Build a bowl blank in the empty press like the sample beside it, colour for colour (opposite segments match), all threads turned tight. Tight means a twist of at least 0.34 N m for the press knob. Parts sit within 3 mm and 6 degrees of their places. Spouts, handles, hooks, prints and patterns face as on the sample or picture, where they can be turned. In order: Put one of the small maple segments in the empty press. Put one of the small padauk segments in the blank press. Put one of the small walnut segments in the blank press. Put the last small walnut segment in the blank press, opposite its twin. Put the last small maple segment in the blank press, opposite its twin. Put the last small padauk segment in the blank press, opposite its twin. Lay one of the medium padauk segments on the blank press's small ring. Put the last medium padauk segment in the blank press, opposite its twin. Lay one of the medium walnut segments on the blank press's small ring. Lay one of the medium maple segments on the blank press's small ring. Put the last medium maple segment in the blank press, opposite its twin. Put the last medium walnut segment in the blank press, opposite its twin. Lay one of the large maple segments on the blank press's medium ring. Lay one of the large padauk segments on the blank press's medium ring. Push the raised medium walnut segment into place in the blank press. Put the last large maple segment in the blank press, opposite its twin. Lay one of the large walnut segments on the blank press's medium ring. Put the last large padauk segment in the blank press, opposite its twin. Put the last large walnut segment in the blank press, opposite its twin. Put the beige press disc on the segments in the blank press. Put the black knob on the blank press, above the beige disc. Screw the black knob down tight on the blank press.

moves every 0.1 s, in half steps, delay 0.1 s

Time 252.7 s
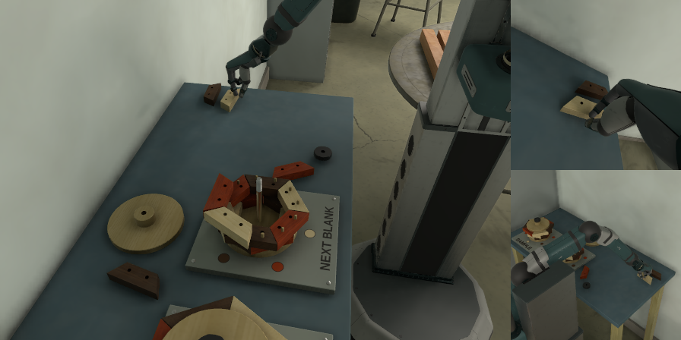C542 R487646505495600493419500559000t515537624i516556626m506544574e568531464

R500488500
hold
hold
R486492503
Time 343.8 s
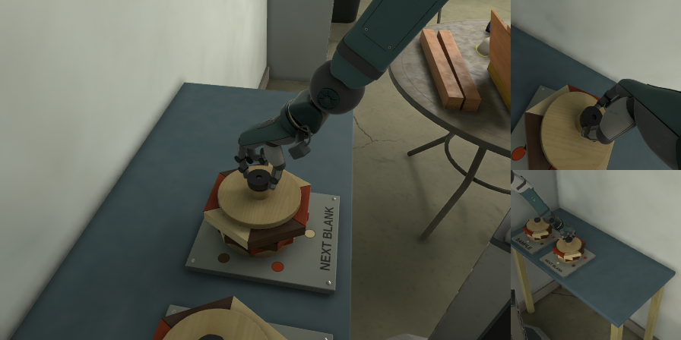C542 R501619379496600492419501558023t514521624i515574625m506545563e572493346

R507500507475546524500
R508500505479540522500
R507502504485530516500
R507500504491516511500
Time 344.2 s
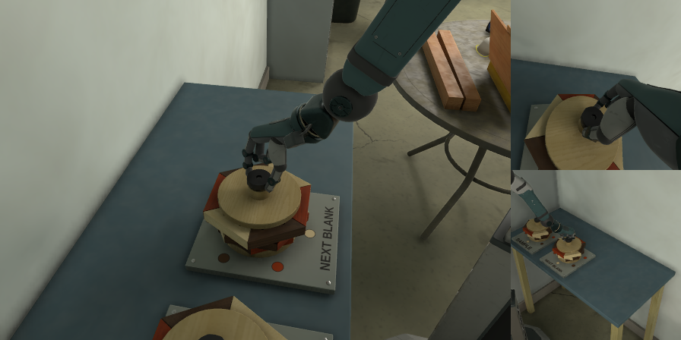C542 R501619379477595480439501579023t512522624i515575625m506545563e572493347

R505500503
hold
hold
R505500503496510507500t509541483
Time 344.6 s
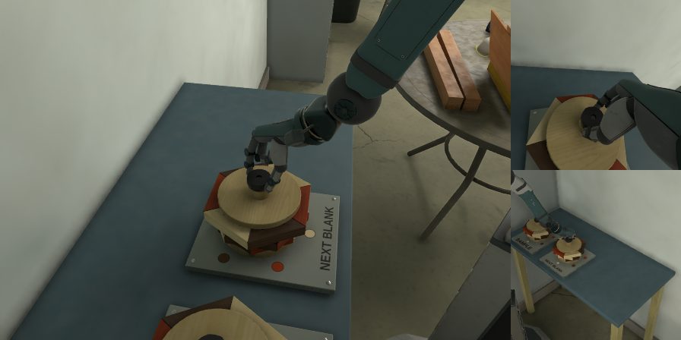C542 R501619379473594479442502582023t512522624i515575625m506545563e572493347

R507500504491518514500
R507500504494514510500
R505500503
hold
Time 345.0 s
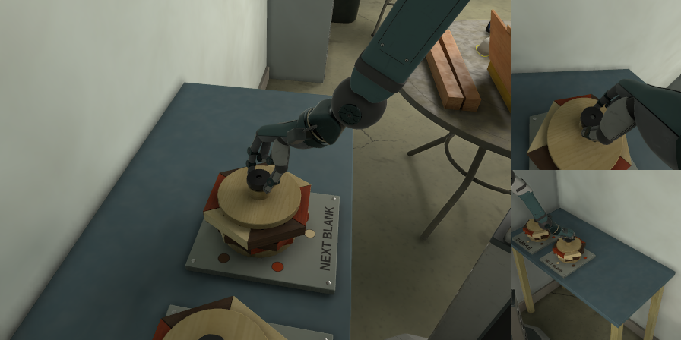C542 R501619379466592478448502586023t513521624i515575625m506545563e572493348

hold
R503500502502496497500t504522494i503478494
R502498501505490492500t499500500i500499500
R499498502512478484500t499498500i500502500
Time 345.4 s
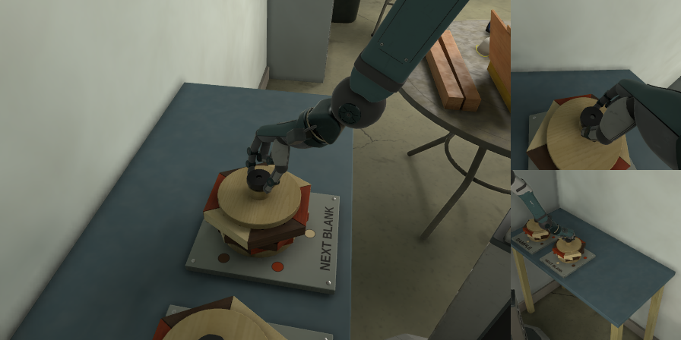C542 R502619379469592478446502584024t515521624i515575625m506545563e572493348

R496498500518468479500t499496500i500504500
R493498496524452473500t499488499i500510500m500499503
R493498493534440469500t500489499m500500506
R494498491540430471500t501494500i500503500m500499507
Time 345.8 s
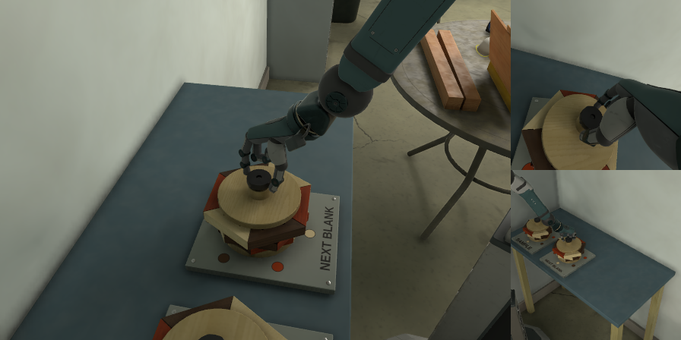C542 R501619380490599487426501567036t514512624i515583625m506544565e572493347

R494500491547424475500t501500500m500500506
R498502489551422480500i500498500m500500505
R500502488551428487500
R501500491540446492500m500500502
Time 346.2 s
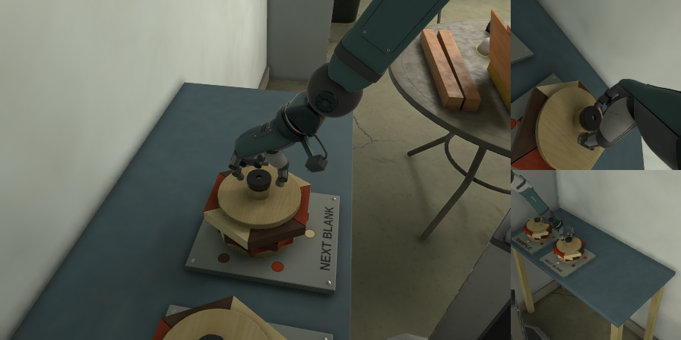C542 R501619379505599516403501526039t515510624i515584625m506544572e571493345

R502500494528466497500
R499502497513484499500
R501502498
R500500500500500500500
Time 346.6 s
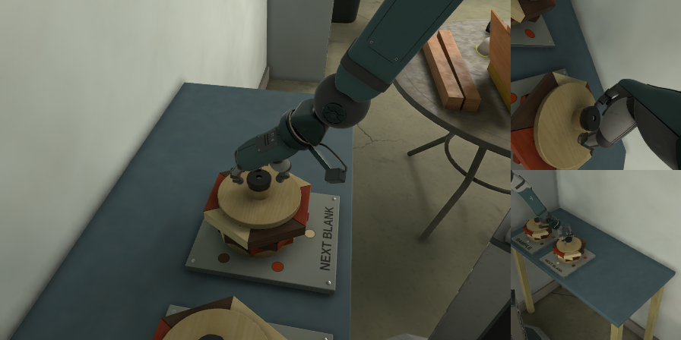C542 R501619379501593537400502497039t515510624i515583625m506544574e571493344

hold
Rt500505500i500495500
hold
Rt500505500i500495500
Rt500504500i500495500
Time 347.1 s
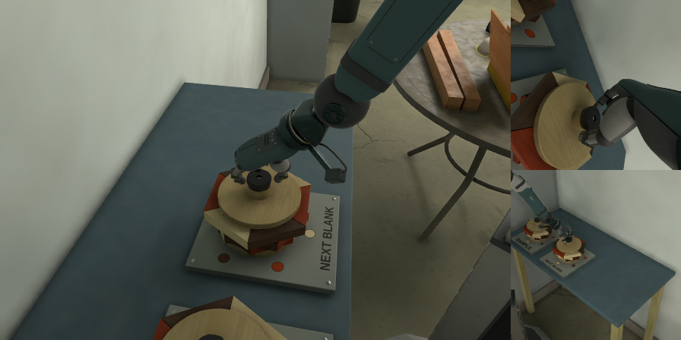C542 R501619379501593537400502498032t515514624i515579625m506544574e571493344

Rt500504500i500495500
Ri500499500
Rt500503501
Rt501505500i501492499
Rt502521495i503476494m500500498
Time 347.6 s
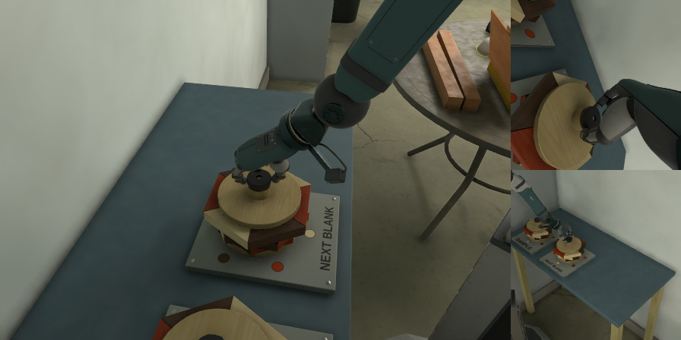C542 R501619379501593537400502498028t515518624i515577626m506544574e571493344

Rt504535488i505462487m500500497
Rt504540485i505459483m500500497
Rt505541485i506458483m500500497
Rm500500497
Rt505540484m500500497
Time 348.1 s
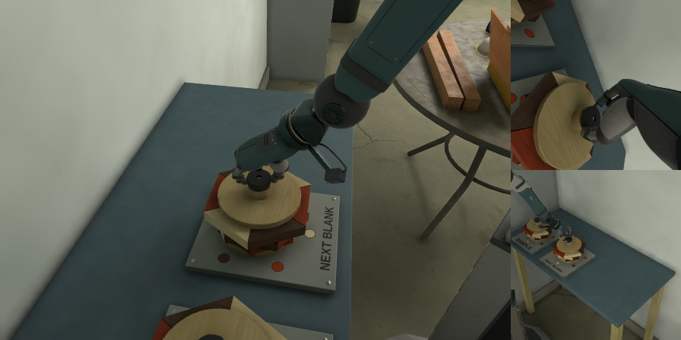C542 R501619379501593537400502498023t515521624i516574625m506544570e571493344

Rm500500497
R500498500493508500500
R499498502485518502500m500500497
R498498506475532503500
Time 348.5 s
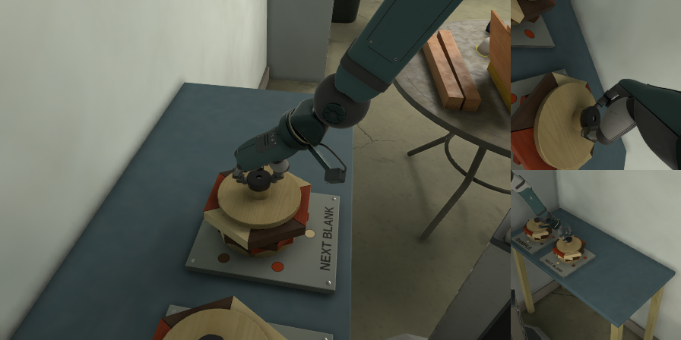C542 R501619379502593536400502500023t514521624i515574625m506544567e571493344

R498498506469540504500m500500497
R500498507468546506500
R500498507469546508500
R501498506476538508500m500501499
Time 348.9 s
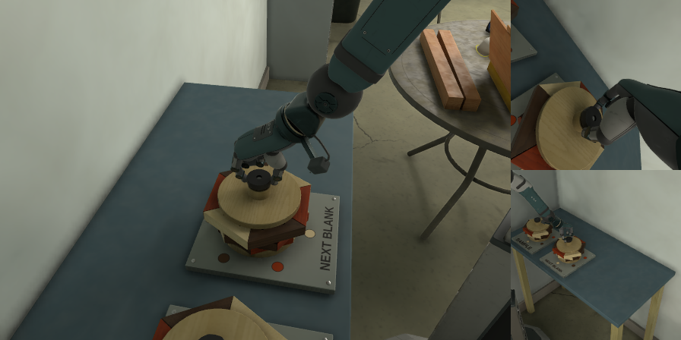C542 R501619379505599515403501525023t513521624i516574625m506544563e571493345

R501498506482528505500
R502500504491516504500
hold
Rt510540484
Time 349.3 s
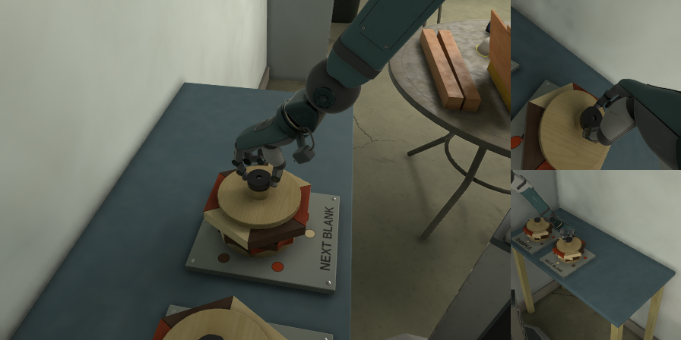C542 R501619379502600501410502545024t511521624i516574625m506545563e571493346

hold
hold
hold
hold
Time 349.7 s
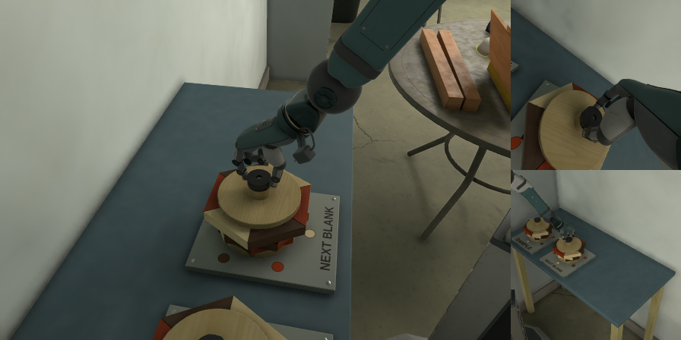C542 R501619379502600501411502545024t512521624i516574625m506545563e571493346

R502500504
hold
hold
hold
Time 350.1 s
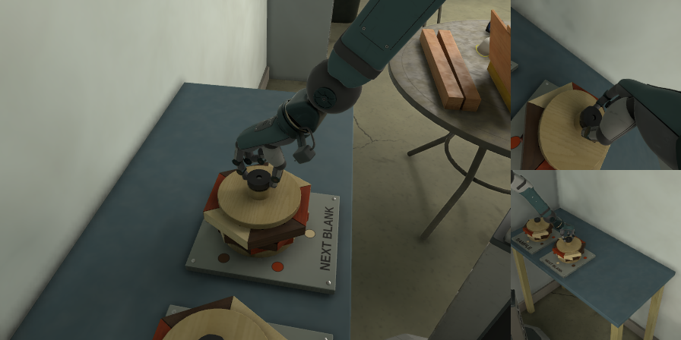C542 R501619379502600501411502545024t514521624i516574625m506545563e571493346

R503500502493510503500
R502500504488522507500
R504500505481534512500t508540484i505459483
R506500506478542517500
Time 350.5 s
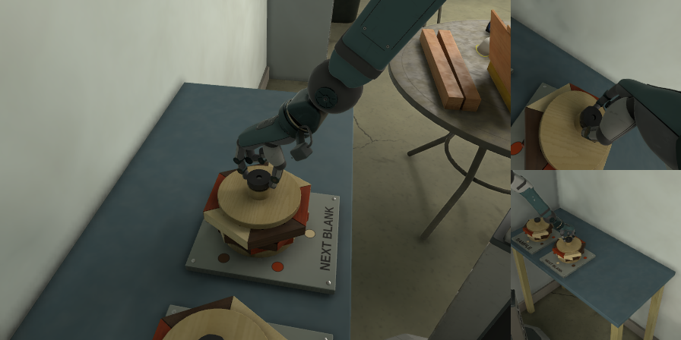C542 R501619379499600496415501553024t514521624i516574625m506545563e572493346

R507500507474546522500
R508500505476546523500
R507500504480536520500t510540484
R507500504486526515500
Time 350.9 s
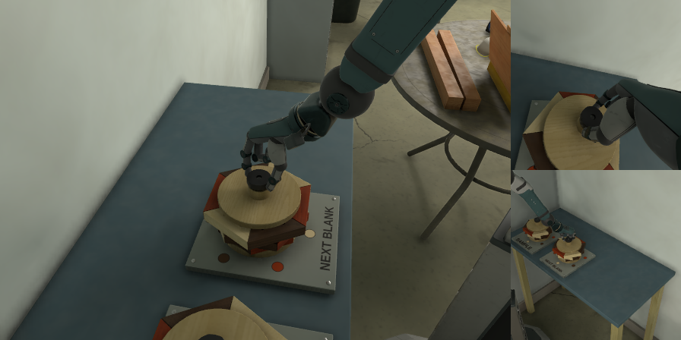C542 R501619379481596482435502576024t513521624i517574625m506545563e572493347

R505500503492514509500
R503500502497506505500
hold
hold
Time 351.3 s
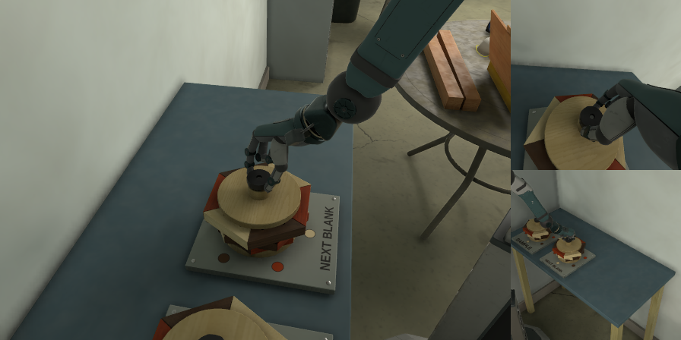C542 R502619380474594479442502581024t516521624i516574625m506545563e572493347

R503498502496510507500
R504500500491518514500
R504500500492514512500
R502498501
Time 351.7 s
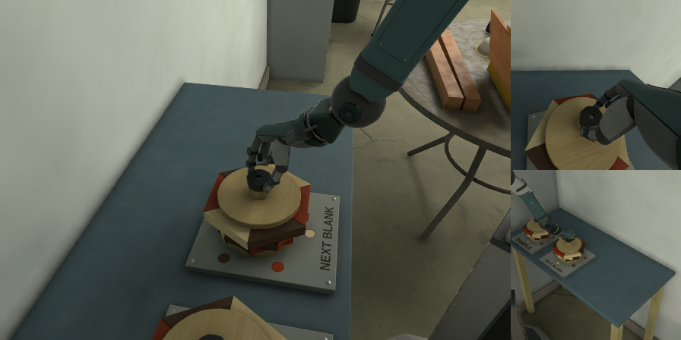C542 R502619380468592478447501585024t516521624i516574625m506545563e572493348

hold
hold
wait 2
R500496500
hold
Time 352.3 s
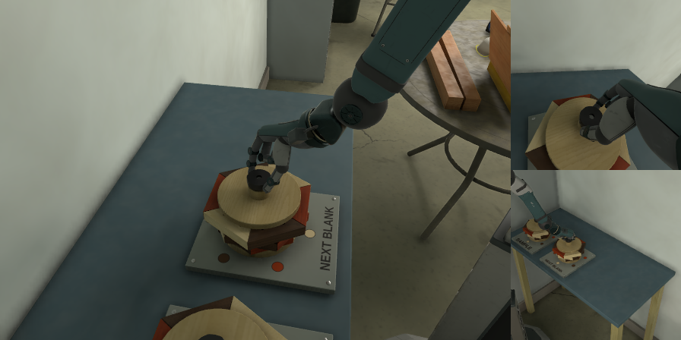C542 R502619380466592478448501586024t517521624i516574625m506545563e572494348

hold
R500496500502496497500t504522494i502478494
R497496501505490492500t501500500i501500500
R496496500510480485500t500498500i500502500
R495496497517468477500t499497500i500504500
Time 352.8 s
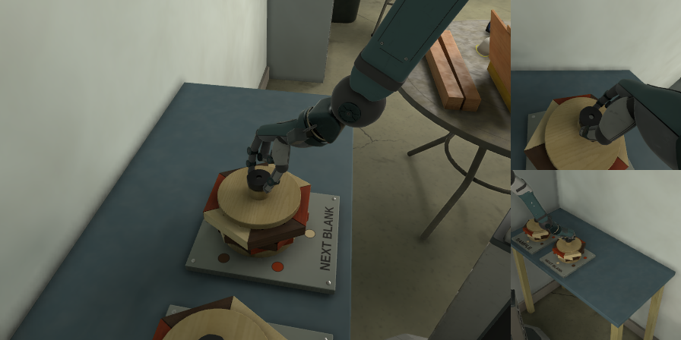C542 R502619380470593479445501584026t517519624i516574625m506545563e572493348

R493496496527452472500t499489499i500510500m500499503
R493498493534440469500t498490500i499508500m500499507
R494500491540430471500t498495500i499503500m500498507
R495500490545424474500t499500500m500500506
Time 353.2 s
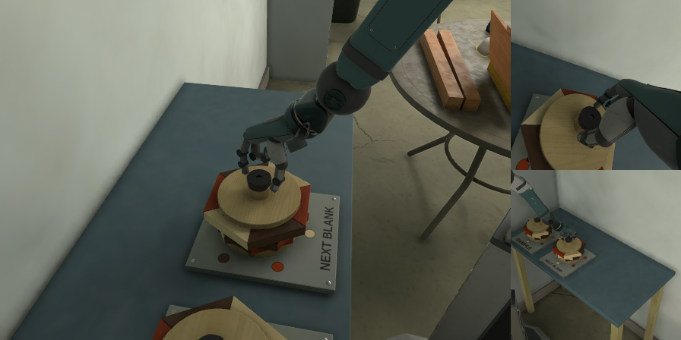C542 R502618380493599490422501562039t516510624i516583626m506544566e572493346

R498502489551424480500m500500505
R499502490551428487500t500501500
R501502491540446492500m500500502
R501500491527466496500
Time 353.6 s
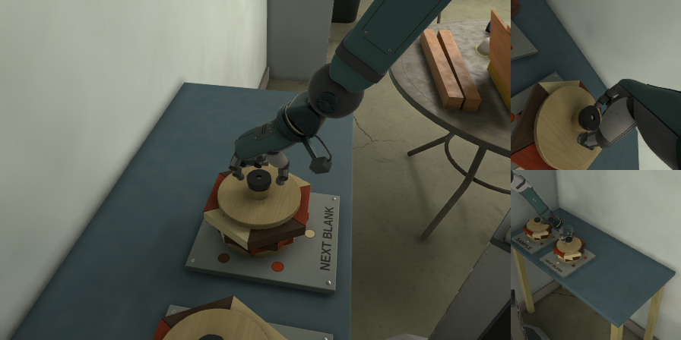C542 R501618379504597525401501513038t515510624i515583626m506543573e571493344

R500500496513484499500
hold
hold
hold
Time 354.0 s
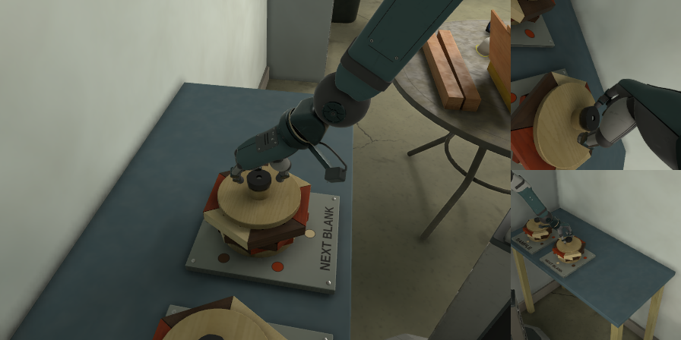C542 R501618379501593537400502498038t515510624i515583626m506543574e571493344

hold
R500502500
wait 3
Rt500505500i500495500
R498500499502500501500
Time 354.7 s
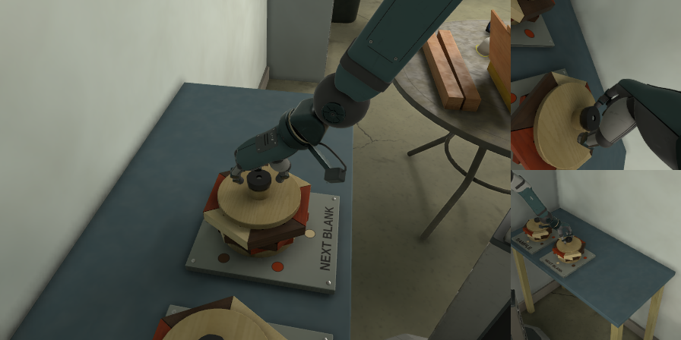C542 R501619379501593537400502498038t515510624i515582626m506543574e571493344

Rt500505500i500495500
R501500498t500504500i500495500
R501500498500500500500t500504500i500495500
R500500500498502499500t500504500i500498500
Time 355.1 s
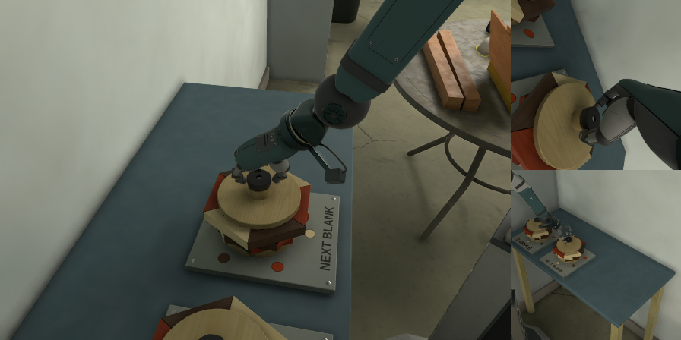C542 R501619379500593538400501498029t515516624i515576626m506543574e571493344

R499500502493508500500t500504500i500499500
R500498504486518500500t500507499i501491498
R500498504476530501500t502523495i503475494m500500498
R498498506469540504500t504537488i505462486m500500497
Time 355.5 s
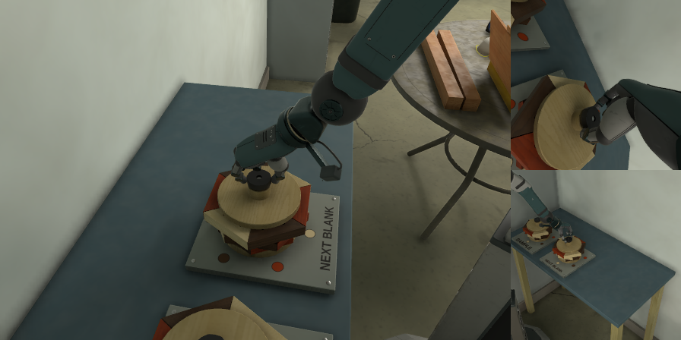C542 R501619379503595530400501506026t515519624i515575625m506543574e571493344

R500498507468544506500t505540485i506459483m500500497
R503498507469544508500t505542484i505459482m500500497
R503500507476538508500t506541484m500500497
R503500507483528508500m500500497
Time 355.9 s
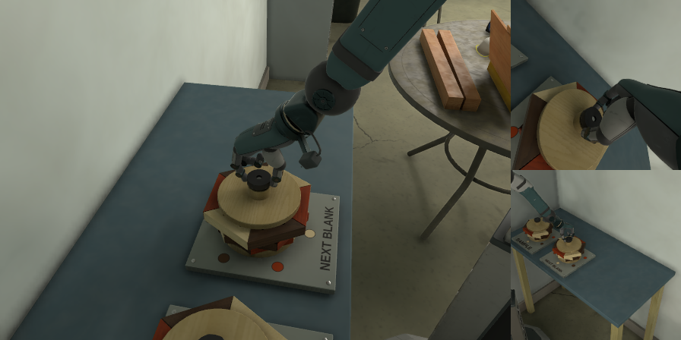C542 R501619379504600507407501536023t513520624i516573625m506543570e571493345

R504500505491516504500m500500497
R502500504
Rt508540484m500500497
hold
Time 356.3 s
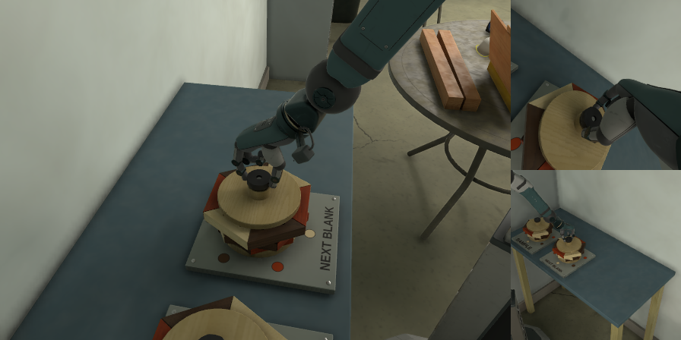C542 R501619379502600501411502545023t513520624i517573625m506543566e571493346

R502500504500502500500
R502500504495510504500t508541484i505459483m500501498
R504500505488520507500
R506500506481532512500
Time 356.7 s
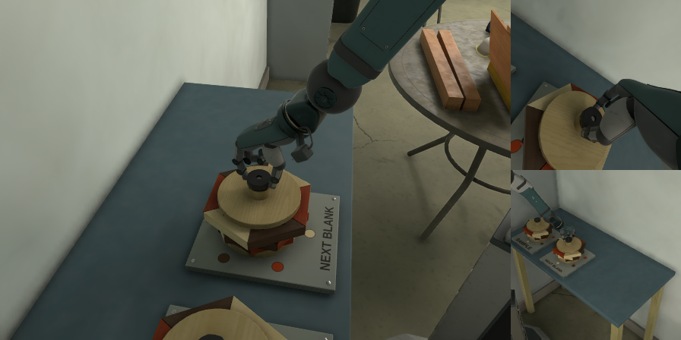C542 R501619379500600498413501549024t514520624i516573625m506544563e571493346

R506500506478542517500
R508500505474546522500
R510500506476544523500
R508500505480536520500
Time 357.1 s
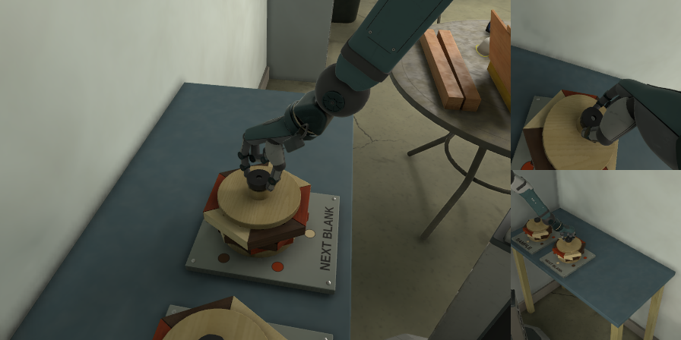C542 R501619379485598484430501572024t513521624i516574625m506544563e572493347

R508500505485528516500
R508500505492516509500
R507500504
Rt511540484m500501500
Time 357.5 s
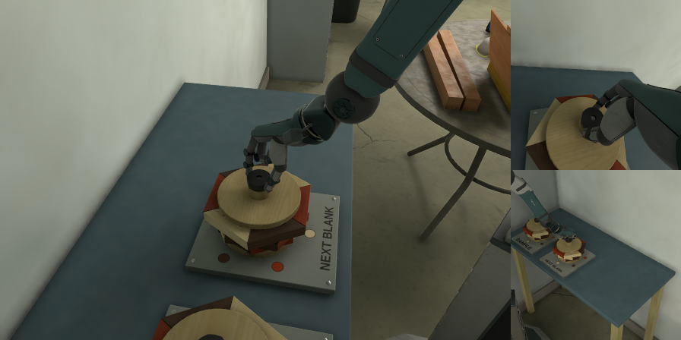C542 R501619379473594479442502582024t512521624i516574625m506544563e572493347

hold
R503500502501502503500
R504500500496510507500
R506500502492516512500
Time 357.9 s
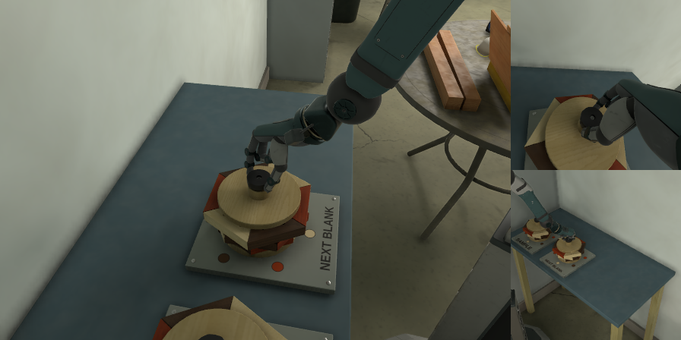C542 R501619380472594479443501582024t514521624i515574625m506545563e572493347

R505500503494512510500
hold
R503500502
hold
R503500502500500500500t508531490i504468489
R502500501502496497500t503511498i501488498
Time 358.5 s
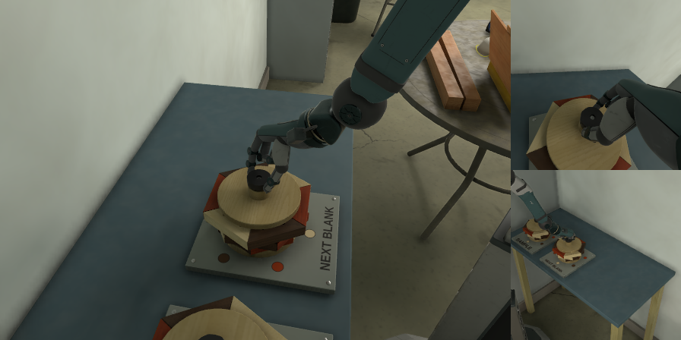C542 R501619380466591478448501586024t513521624i515574625m506545563e572494348

R502498501505490492500t500499500i500501500
R499498502511480483500t500497500i500503500
R496498500517468477500t500495500i500504500
R492498497526452474500t500489500i500510500m500499505
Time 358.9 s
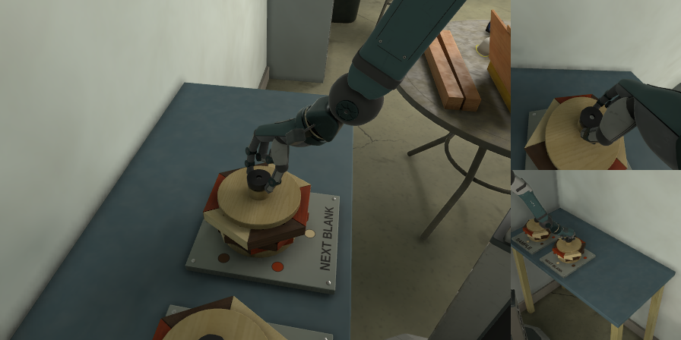C542 R502619380474594479442501581028t514518624i515577626m506545563e572493347

R492498495534440469500t501491500i500508500m500498507
R494498491540430471500t501496500i500502500m500498508
R496498491547424475500m500500506
R498500489551422480500t501501500m500500504
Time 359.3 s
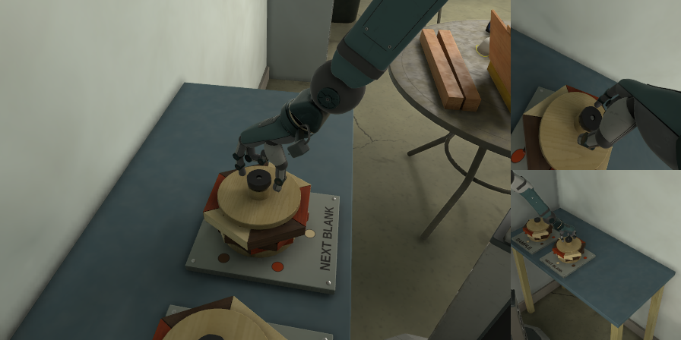C542 R501619379499600497414501552040t515509624i515585626m506543570e572493346

R499502490551428487500t500501500
R501502491540446492500m500500501
R502502494527466498500
R499500497514484500500
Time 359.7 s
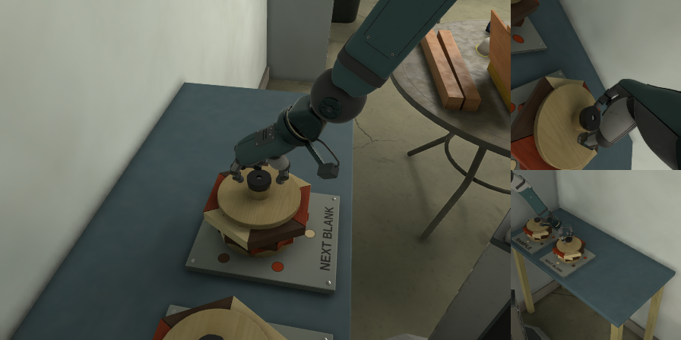C542 R501619379503595532400501505038t515510624i515583626m506543574e571493344

hold
hold
hold
Rt500505500i500496499
R501502498
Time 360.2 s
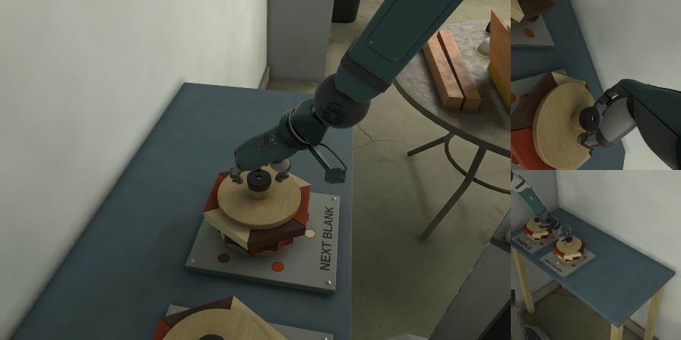C542 R501619379500593538400501498038t515510624i515583626m506543574e571493344

Rt500505500i500495500
Rt500504500i500495500
Rt500504500
Ri500496500
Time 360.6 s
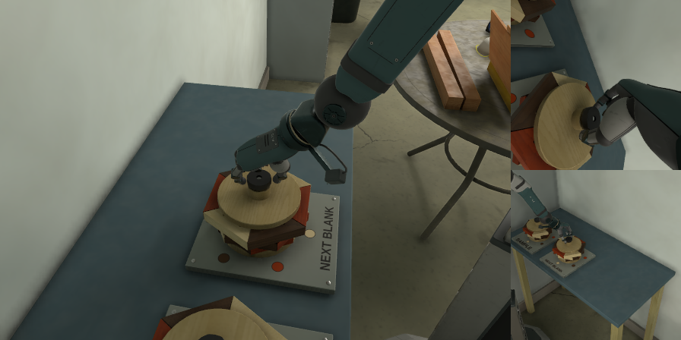C542 R501619379500593538400501498030t515516624i515577625m506543574e571493344

Rt500503500i500501500
Rt500504500
Rt501506499i501493499
Rt502522495i503476495m500500498
Rt504535488i505463488m500500497
Rt504540485i505460484m500500497
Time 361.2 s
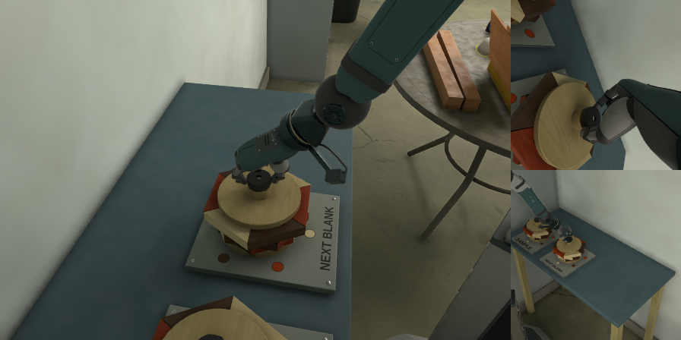C542 R501619379500593538400501498024t515520624i516575625m506543573e571493344

Rt505541484m500500497
Rt510542483m500500497
Rm500500497
R502498504t512542483i503463485m500500497
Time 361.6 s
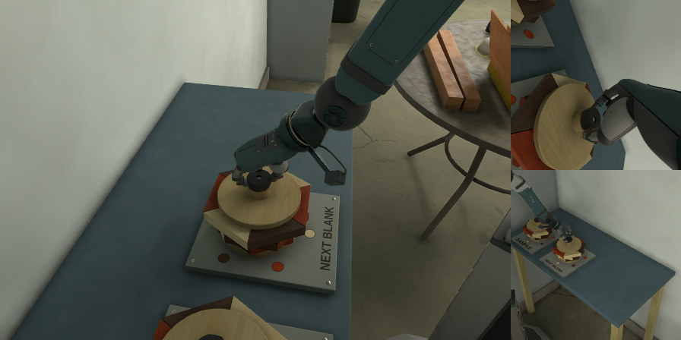C542 R501619378500593538400501498023t510520624i518572625m506544569e570493344

R501498503498502499500
R501498503493508500500m500500497
R500498504486518500500
R498498506476530501500
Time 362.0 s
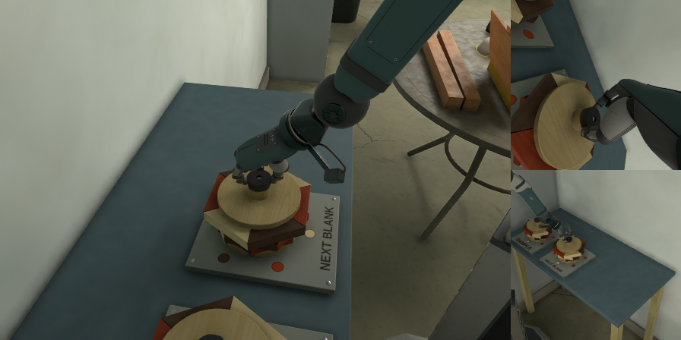C542 R501619379501593536400502500023t515521624i516573625m506544566e571493344

R498498506469540504500t506540484i505461484m500501498
R500498507467546507500
R500498507470546510500
R502498508476538508500
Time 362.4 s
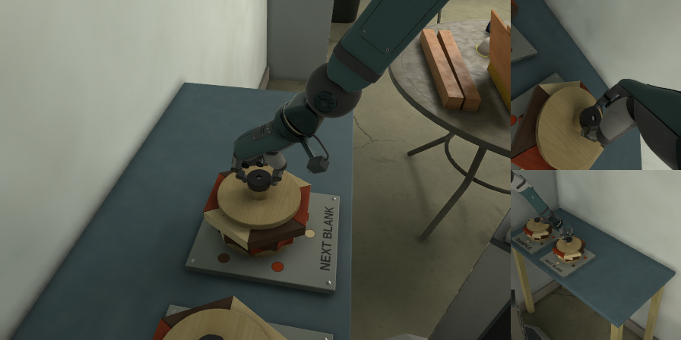C542 R501619379506599515403502525023t513521624i516574625m506544563e571493345

R502498508483528508500t513540484
R502498508490516505500
R505498508496508502500
Rt519540484
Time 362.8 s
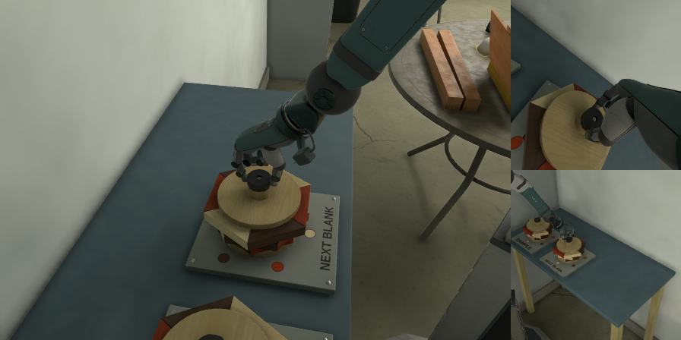C542 R501619378502600501410502544022t507522623i517573625m506545563e571493345

hold
hold
R504498509496510502500t520540484
R504498509491518504500
